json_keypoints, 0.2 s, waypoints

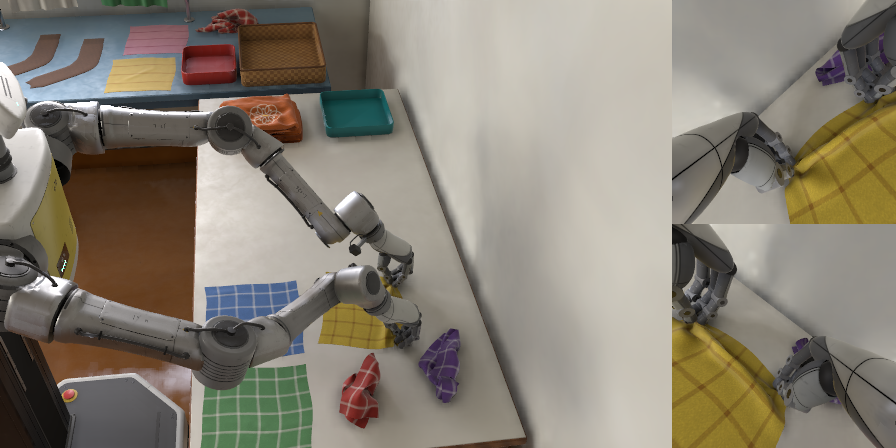R 831 -105 17, -3 0 -100, 100 0 -3, 0, tips 20 57 129, 26 61 135, 7 50 131, -11 55 132. L 853 71 17, -3 0 -100, -98 19 3, 0, tips 18 -46 133, 26 -58 135, 6 -57 133, -11 -54 131. Base. Camera 537 -1078 1288, 11 73 -68, 99 -13 2
{"right": {"points": [834.9, -105.8, 136.6, 821.3, -105.3, 16.9, 841.3, -105.2, 16.3], "thumb": [20.1, 57.2, 128.6], "index": [26.3, 61.5, 135.4], "middle": [6.5, 50.1, 131.0], "ring": [-11.0, 55.4, 131.5]}, "left": {"points": [856.8, 70.8, 136.6, 843.3, 72.9, 17.0, 863.0, 69.1, 16.4], "thumb": [18.0, -46.2, 132.7], "index": [25.8, -58.3, 134.9], "middle": [5.6, -57.2, 133.4], "ring": [-11.0, -54.4, 131.5]}, "base": [0.0, 0.0, 0.000]}

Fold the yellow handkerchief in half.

{"right": {"points": [834.3, -106.0, 144.6, 820.2, -105.7, 25.0, 840.2, -105.7, 24.3], "thumb": [23.1, 84.8, 110.7], "index": [20.3, 34.5, 122.4], "middle": [5.5, 46.1, 128.9]}, "left": {"points": [855.5, 71.4, 145.5, 841.7, 73.7, 25.9, 861.3, 69.9, 25.3], "thumb": [24.0, -86.2, 107.7], "index": [19.8, -33.3, 121.9], "middle": [5.5, -46.9, 128.2], "ring": [-11.0, -54.0, 131.5]}, "base": [0.1, -0.2, 0.000]}
